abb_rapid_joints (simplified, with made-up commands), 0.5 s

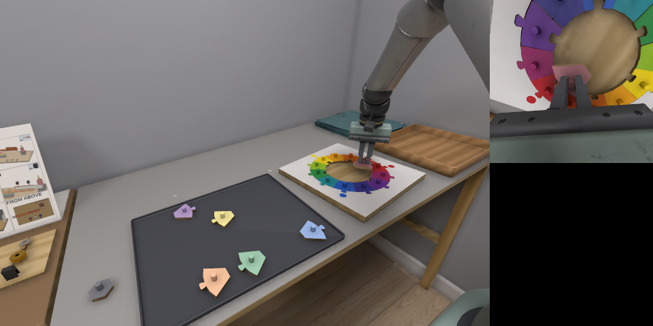R joints 27 43 -10 90 9 48 13, 516 -323 60, -1 0 -100, 80 60 -1, 11. Torso joints 496. Base. Camera 95 323 437, 79 -39 -47, -47 -88 -7
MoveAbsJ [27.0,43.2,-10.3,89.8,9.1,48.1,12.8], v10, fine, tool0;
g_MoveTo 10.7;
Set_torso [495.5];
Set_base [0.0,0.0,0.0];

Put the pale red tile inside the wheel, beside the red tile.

MoveAbsJ [27.3,44.2,-10.2,89.7,9.2,46.9,12.4], v20, fine, tool0;
g_MoveTo 0.0;
